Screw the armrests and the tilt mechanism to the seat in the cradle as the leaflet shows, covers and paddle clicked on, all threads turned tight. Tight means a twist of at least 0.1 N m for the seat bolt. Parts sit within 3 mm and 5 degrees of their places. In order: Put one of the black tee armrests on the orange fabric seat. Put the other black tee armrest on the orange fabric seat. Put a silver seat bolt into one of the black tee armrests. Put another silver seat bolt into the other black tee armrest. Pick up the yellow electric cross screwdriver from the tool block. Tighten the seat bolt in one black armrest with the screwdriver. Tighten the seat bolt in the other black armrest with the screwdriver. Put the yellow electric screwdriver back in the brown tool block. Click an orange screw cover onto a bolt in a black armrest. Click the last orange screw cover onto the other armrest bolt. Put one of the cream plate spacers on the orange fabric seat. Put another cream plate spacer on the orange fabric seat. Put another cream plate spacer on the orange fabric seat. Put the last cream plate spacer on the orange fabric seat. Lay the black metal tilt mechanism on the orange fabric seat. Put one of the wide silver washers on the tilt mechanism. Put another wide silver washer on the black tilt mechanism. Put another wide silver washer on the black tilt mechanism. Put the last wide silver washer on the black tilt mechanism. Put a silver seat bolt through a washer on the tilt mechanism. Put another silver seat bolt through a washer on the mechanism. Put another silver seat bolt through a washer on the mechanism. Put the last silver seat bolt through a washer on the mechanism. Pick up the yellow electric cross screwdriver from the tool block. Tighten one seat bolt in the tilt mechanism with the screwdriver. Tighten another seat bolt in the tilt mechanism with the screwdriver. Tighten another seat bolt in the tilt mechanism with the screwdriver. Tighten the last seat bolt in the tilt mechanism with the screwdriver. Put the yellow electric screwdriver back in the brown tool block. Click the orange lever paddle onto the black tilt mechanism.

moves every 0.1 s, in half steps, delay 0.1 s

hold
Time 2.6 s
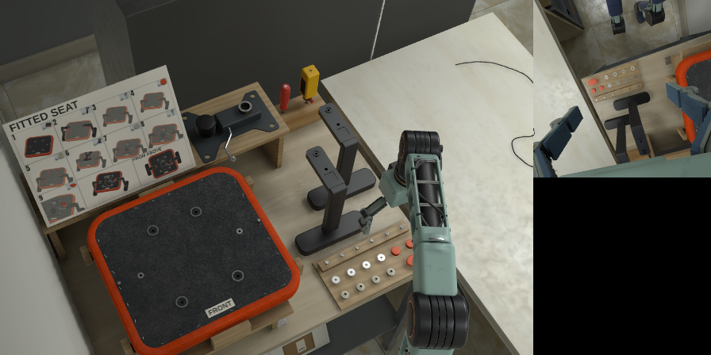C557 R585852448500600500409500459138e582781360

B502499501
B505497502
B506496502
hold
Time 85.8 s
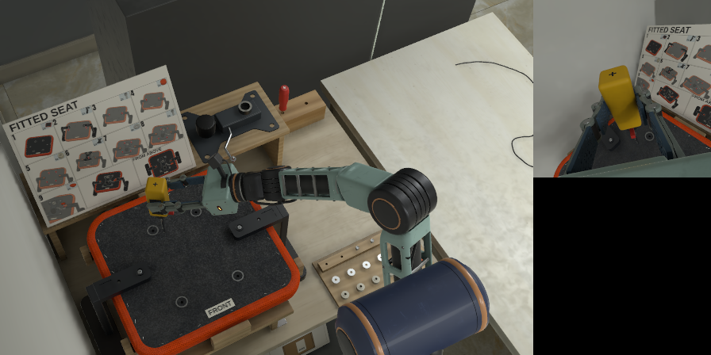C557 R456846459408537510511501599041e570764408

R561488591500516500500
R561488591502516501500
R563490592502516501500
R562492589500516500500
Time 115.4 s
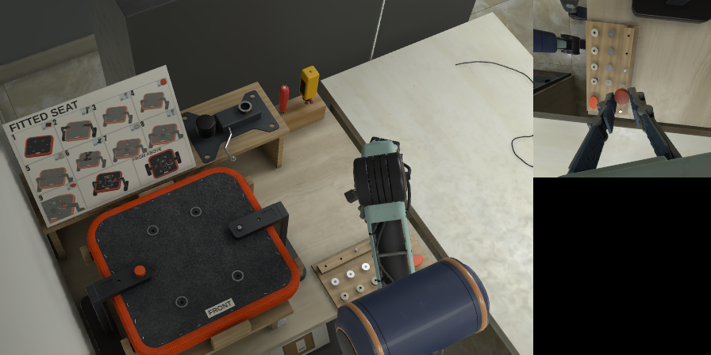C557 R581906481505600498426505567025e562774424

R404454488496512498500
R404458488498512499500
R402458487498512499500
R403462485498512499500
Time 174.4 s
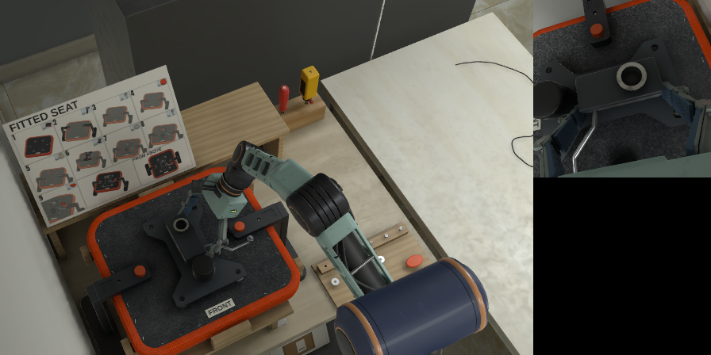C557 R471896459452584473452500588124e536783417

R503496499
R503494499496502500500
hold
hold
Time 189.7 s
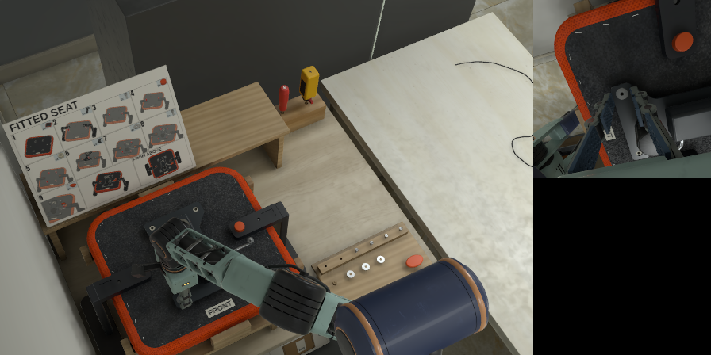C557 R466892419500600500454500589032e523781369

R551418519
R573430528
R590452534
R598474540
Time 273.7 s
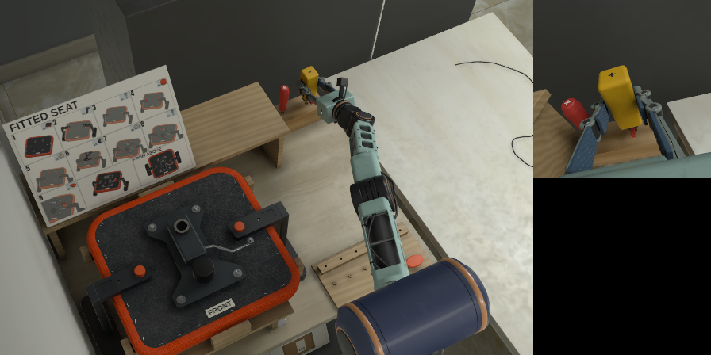C557 R549919602456536582588500547042e576856465

R500460500
R498436499
R498428499e481438498
R500430500500498500500
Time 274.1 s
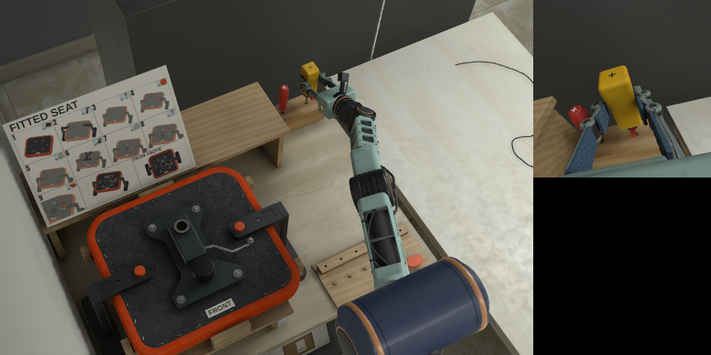C557 R549912601456536582588500547041e575848465

R501428498500496500500
R498414495500488500500
R494400490500480500500
R491396482500476500500
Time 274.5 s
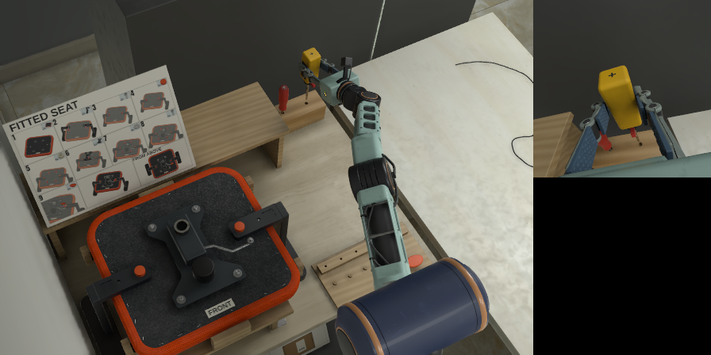C557 R548895601453536580586500551041e573836464

R485394475500476500500
R480396468500476500500e502452490
R475402459500476500500
R466408451502474501500
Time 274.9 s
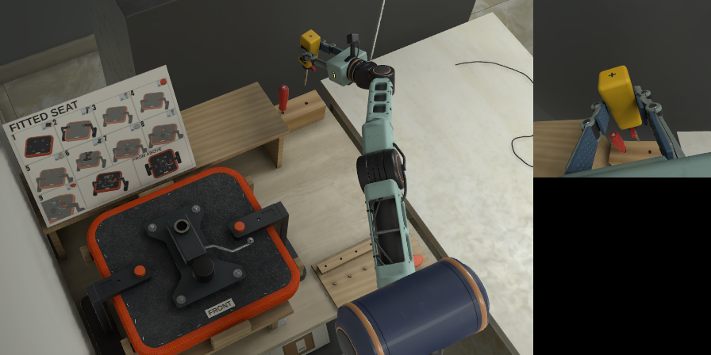C557 R546873596440537571576500565041e576825462

R461414442502474501500
R455422435500474500500
R452430429500474500500
R450438423500476500500
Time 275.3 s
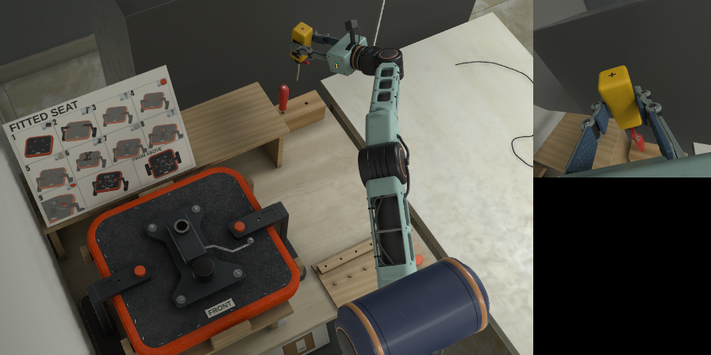C557 R537854583428537558563500578041e574812458

R447446420500476500500e474446470
R442454417500474500500
R441462415498474499500
R442468413498474499500
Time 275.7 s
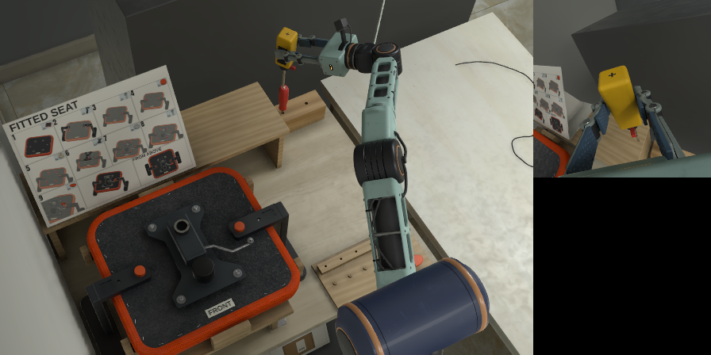C557 R526843566418537545548500588041e569799450

R441470410499474502500
R439478409499474502500
R441484410500474500500
R439488409500474500500e477474469
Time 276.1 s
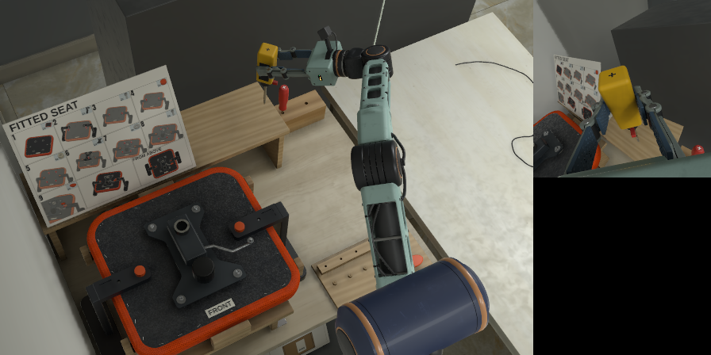C557 R514837546412537529531500595041e566789442

R439492409500474500500e474478470
R437498408500474500500
R440500408500474500500
R439504409500474500500
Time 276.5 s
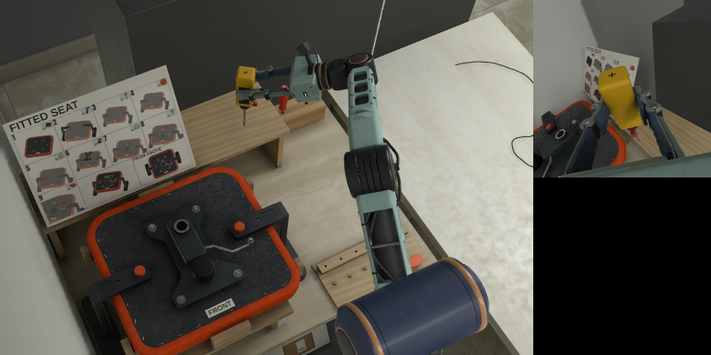C557 R500835526408537512513500599041e561783435

R439508409498474499500
R441512410498476499500
R441516408500476500500
R442522411500474500500e475498482
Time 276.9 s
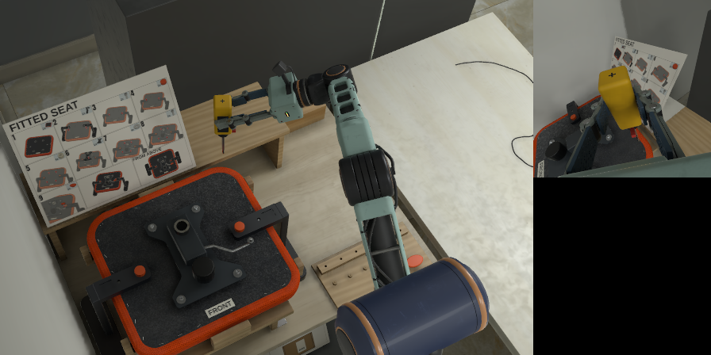C557 R487837506407538495495501600041e558779429

R443526414500474500500e471502486
R451532426500478500500
R460536439500482500500
R476534462498486499500
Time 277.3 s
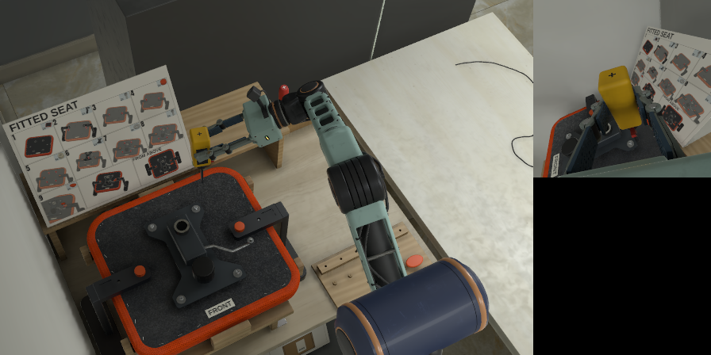C557 R475843487410538478477500597041e553779425

R488528479
R497516492500496500500
hold
hold
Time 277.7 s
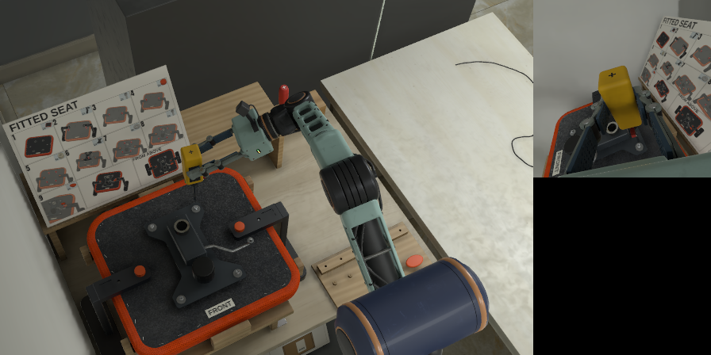C557 R472849482412538472470501595041e550781426

hold
hold
R498514499498500499500
R497528496496500498500
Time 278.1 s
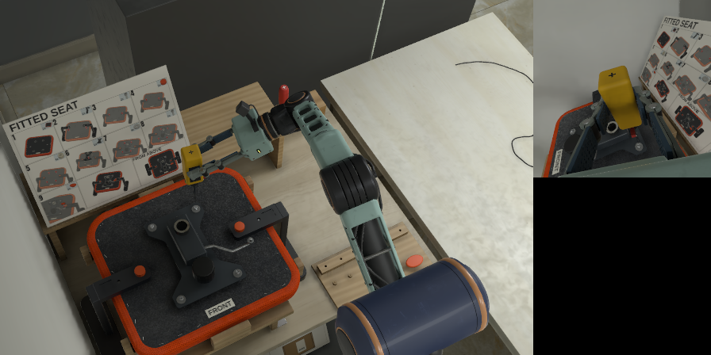C557 R472849482412538472470501595041e550781426

R498528499
R500520500
R501512498
R501510498
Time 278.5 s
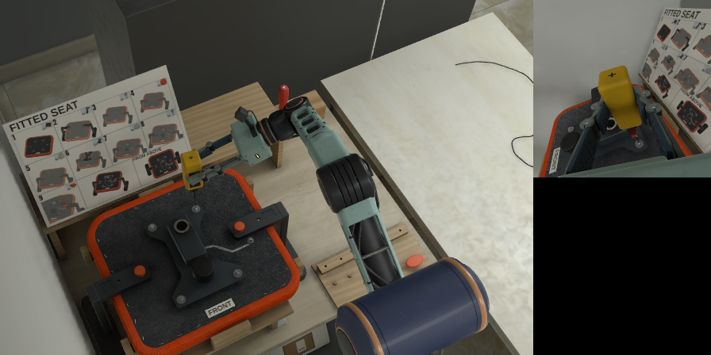C557 R472855481412538471470503595041e549783428

hold
R500500500
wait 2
R500502500
R500508500
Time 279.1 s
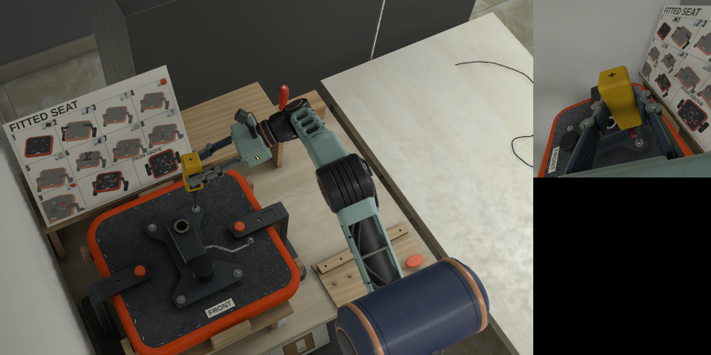C557 R471856481412538471470503595041e549784429

R500514500
R500516500
R500520500
hold
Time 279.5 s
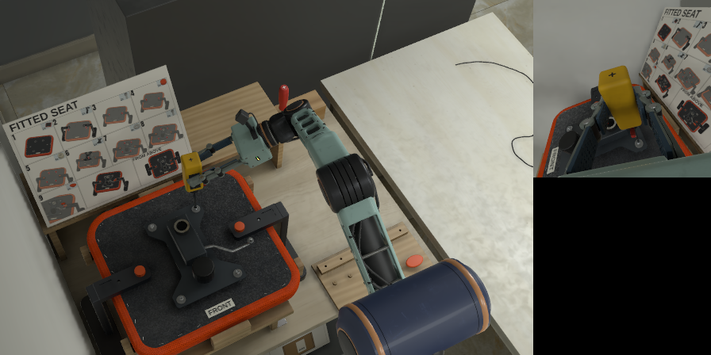C557 R472856481412537471470502595041e549784429

R499522502
R499522502
hold
hold
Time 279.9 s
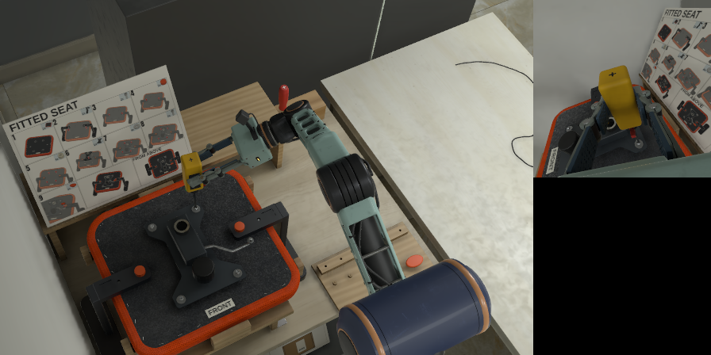C557 R472857481412537471469501595041e549784430

R500522500
hold
R499522502
R499522502
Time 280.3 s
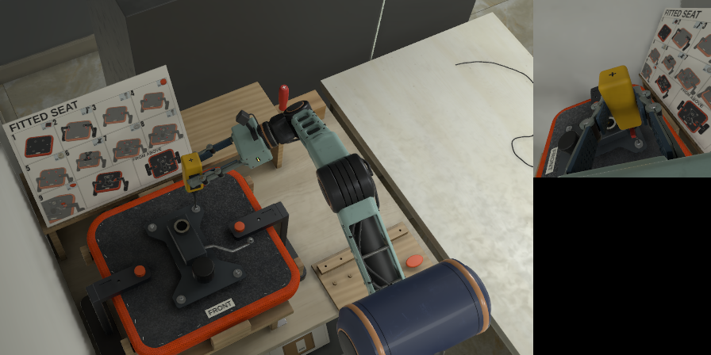C557 R472857481412537471470501595041e549784430

hold
R500522500
hold
R499522502
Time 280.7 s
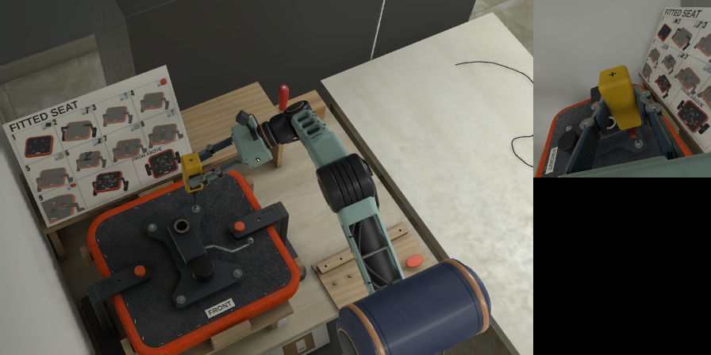C557 R472857481412537471470501595041e549784430

hold
R500522500
R500522500
hold
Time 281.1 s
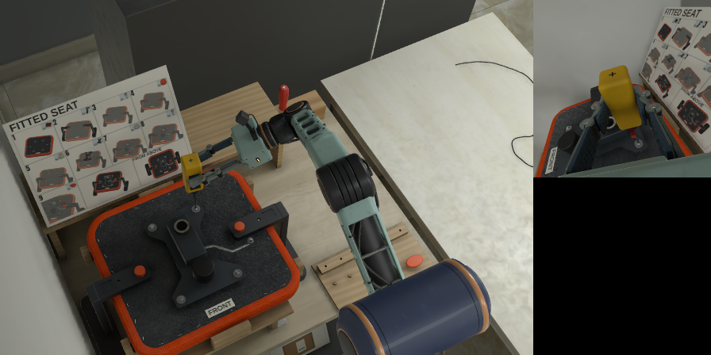C557 R472857481412537471469501595041e549785430

R499522502
hold
R500522500
hold
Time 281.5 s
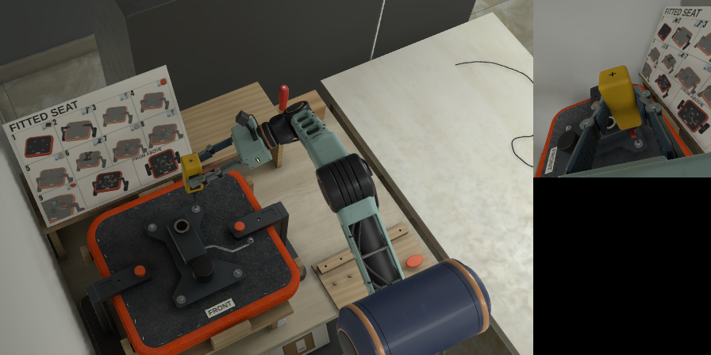C557 R471858481412537471469501595041e549785430

R500522500
hold
R501522503
hold
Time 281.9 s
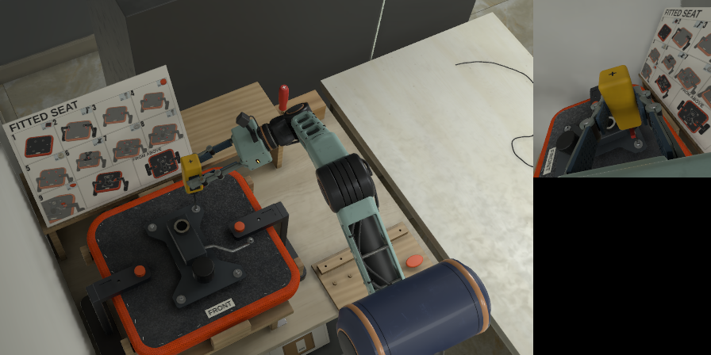C557 R471858481411536471470501595041e549785430

R504522502
hold
hold
R502524501
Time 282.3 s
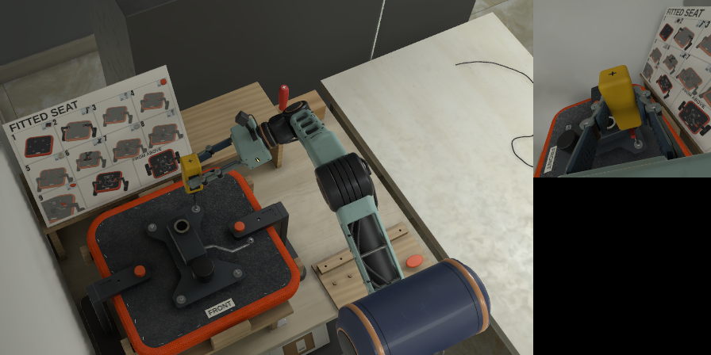C557 R471858481412536469468501595041e548786431

hold
hold
R502522501498500495500
R502518501498494495500
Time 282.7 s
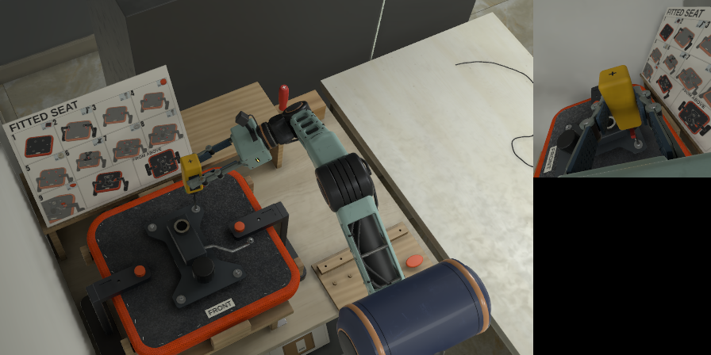C557 R471858481412536470468501595041e548786431

R502510501
R502500501498498495500
R504490502
R503480499498500495500
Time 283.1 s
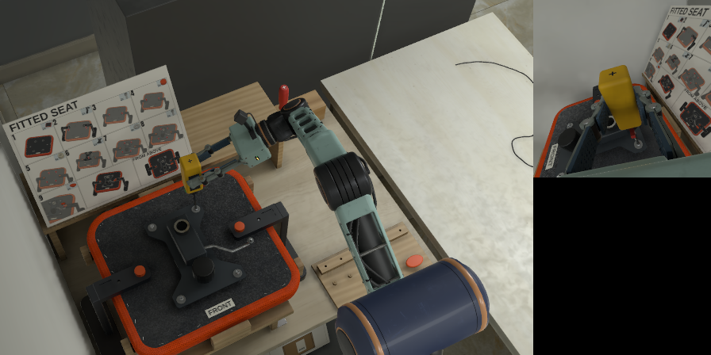C557 R471858481413537467465501594041e548787432

R497466496
R482462491500502500500
R457460480502504501500
R433460464499504502500
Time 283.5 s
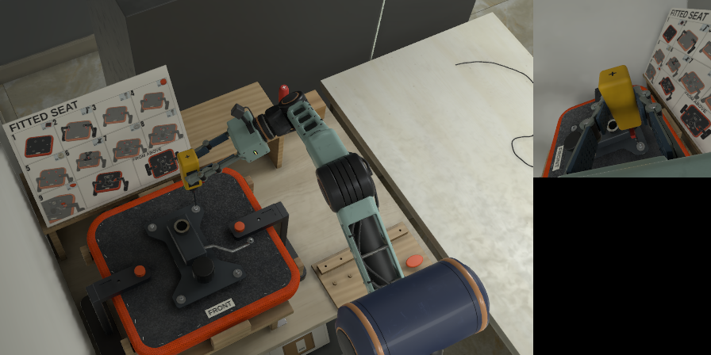C557 R470852481414538467466503594041e549784429

R418468457499506502500
R416480458
R428494464500504500500e474494470
R443506471502506501500
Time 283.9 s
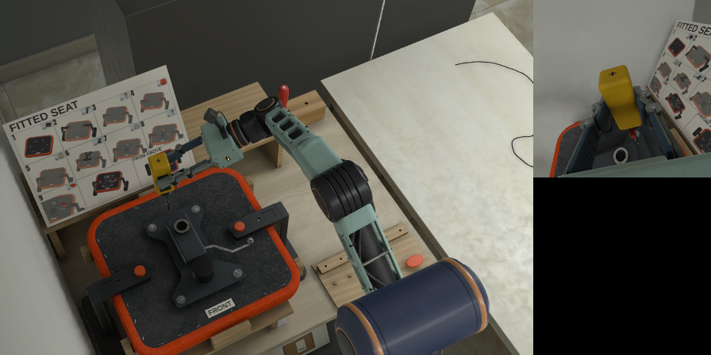C557 R453846472413538470469503595041e546780421

R465520481
R486524493
R498518499
hold
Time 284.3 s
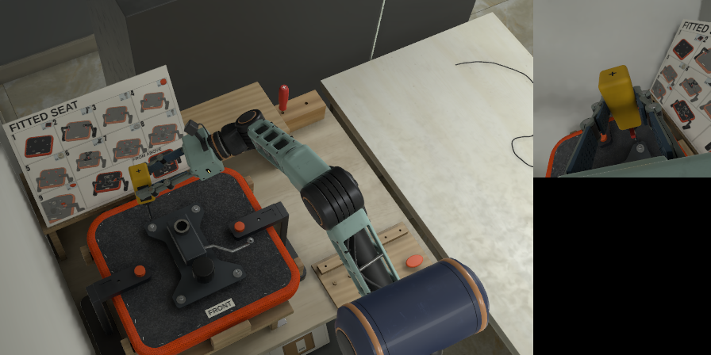C557 R444849467412538473471502596041e542780419

hold
hold
R504512502498500504500
R504526500499500506500
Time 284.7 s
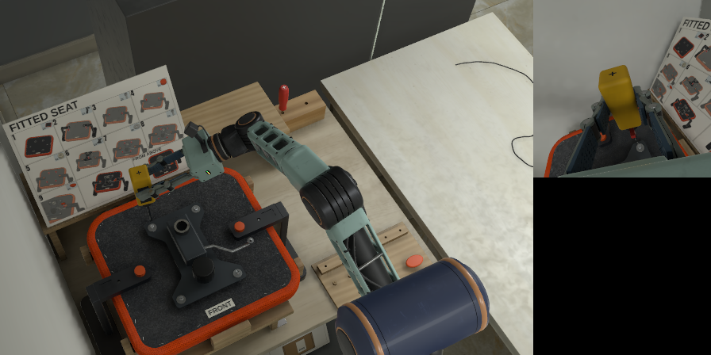C557 R444850467412538473471502596041e542780419

R504528500
R503520499
R503514499
R500510500
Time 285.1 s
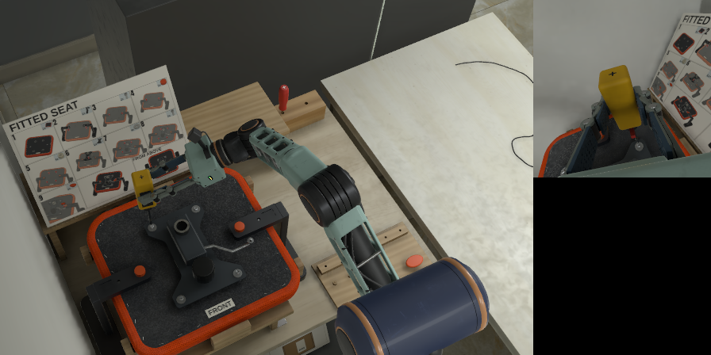C557 R445855467411536473471502596041e541783421

R500506500
hold
hold
R500504500
R500510500
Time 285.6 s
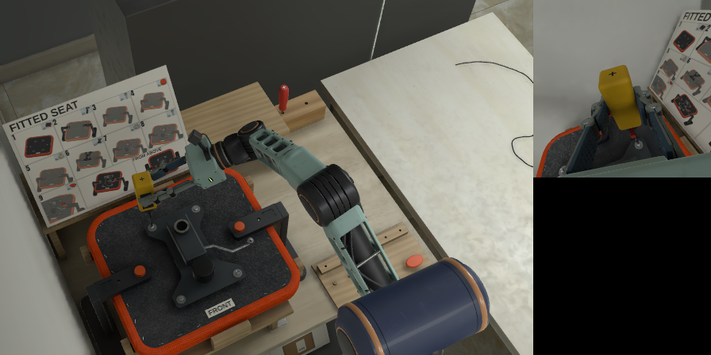C557 R445857467411536473471501596041e541783422

R500514500
R500518500
R498522499
hold
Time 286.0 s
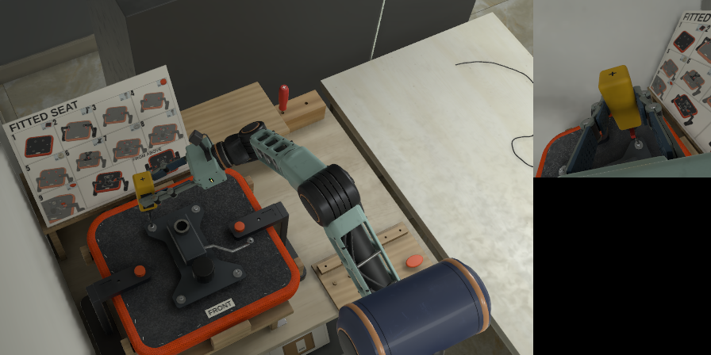C557 R445857467410535473471501596041e540783422

R497524501
hold
hold
hold
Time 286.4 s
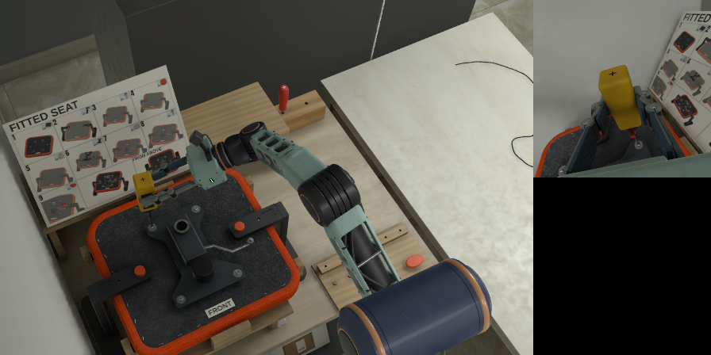C557 R445857467410535472471501596041e540784423

R497524501
hold
R497524501
hold
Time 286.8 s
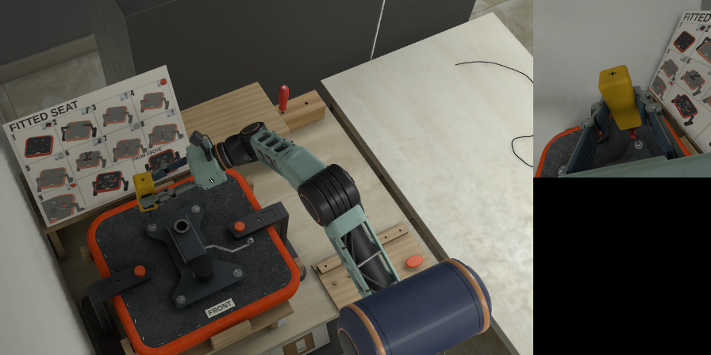C557 R445857467410535472471501596041e540784423

hold
R497524501
hold
R497524501
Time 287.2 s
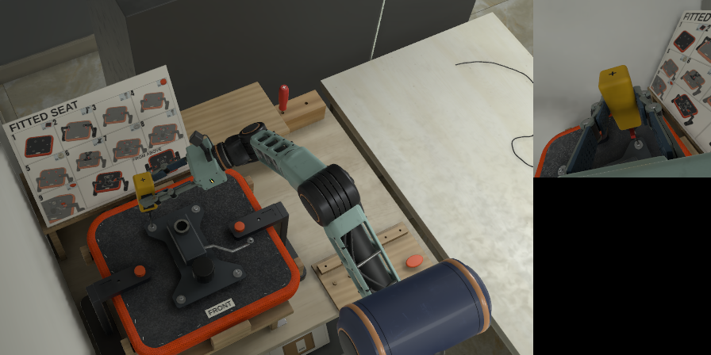C557 R445857467410535472471501596041e540784423

hold
hold
R497524501
hold
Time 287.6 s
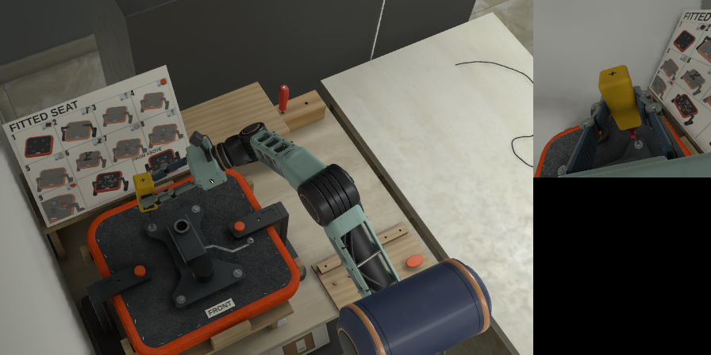C557 R445858467410535472471501596041e540784423

R497524501
hold
R497524501
hold
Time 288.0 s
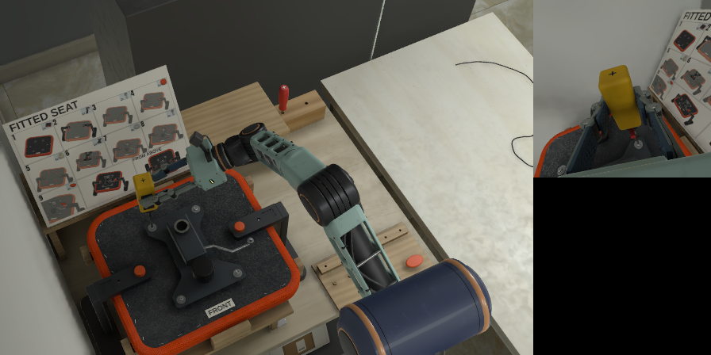C557 R445858467410535472471501596041e540784423

hold
R497524501
hold
hold
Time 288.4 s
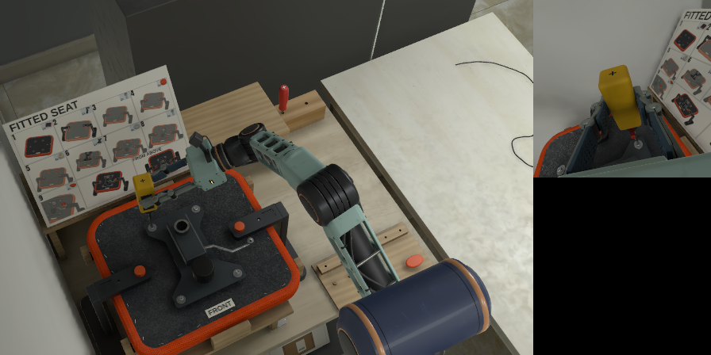C557 R445858467410535472470501596041e540784423

R499524502
hold
hold
hold
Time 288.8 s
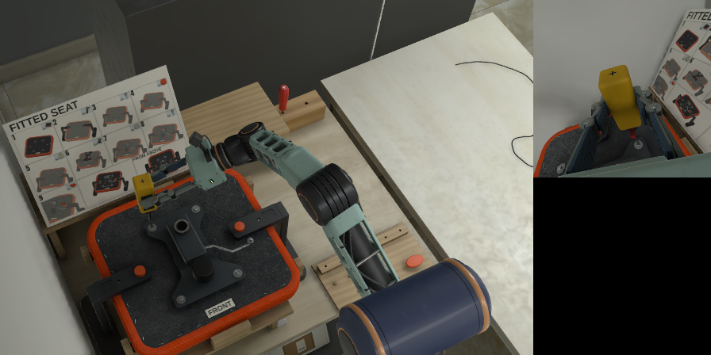C557 R445858467411534471469500595041e540785424

R498522504497500496500
R498520504497494496500
R499510502
R500500500499498497500
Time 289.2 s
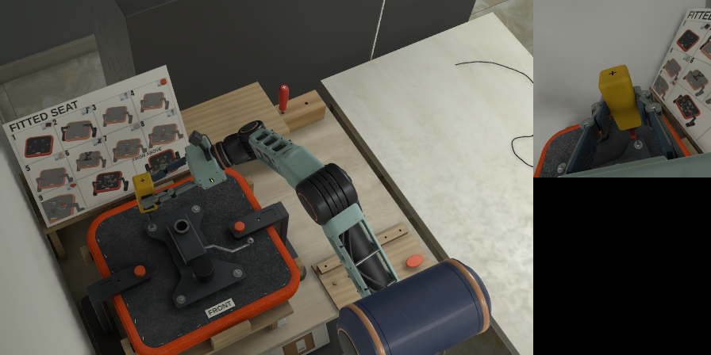C557 R445858467411534469467501594041e540786425

R501488498
R502476496
R509464480
R517460459
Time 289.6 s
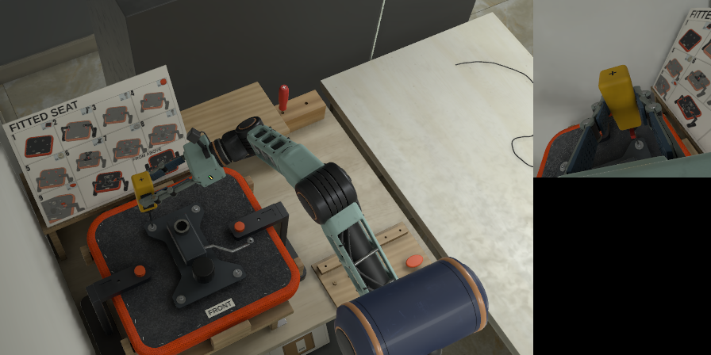C557 R445856467412535468466502594041e540785424

R528462431500502500500
R536466409500502500500
R541472400500502500500
R541480400
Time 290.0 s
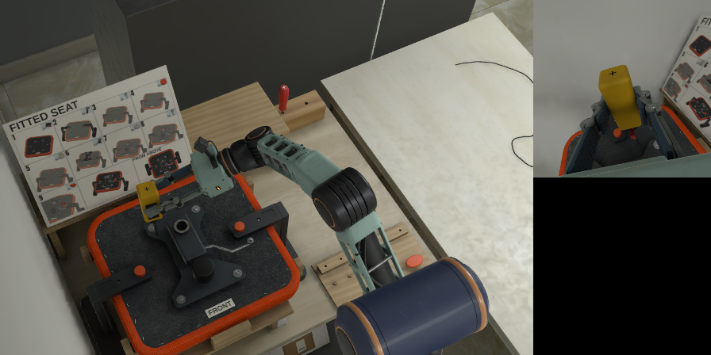C557 R451848453411535470468502595041e548773412

R541488398500500500500
R540492397
R535500406500500500500
R531510424
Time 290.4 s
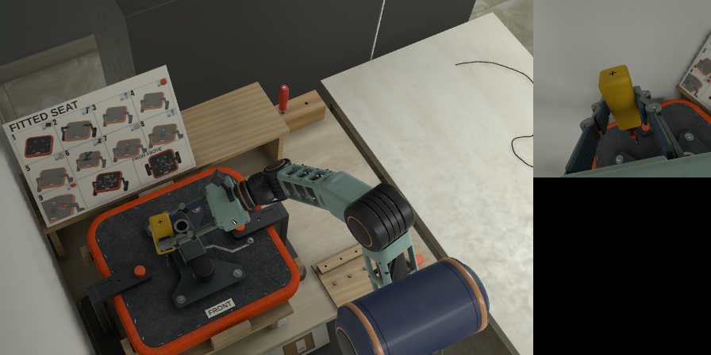C557 R460846431411535471470501595041e560763398

R520520452499500502500
R509524476
R502516492
R501506498
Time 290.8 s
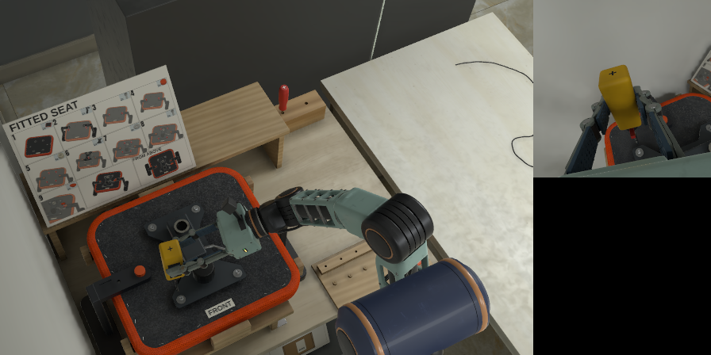C557 R465849419410535472471501596041e565760393

hold
hold
R506512501
R509526500
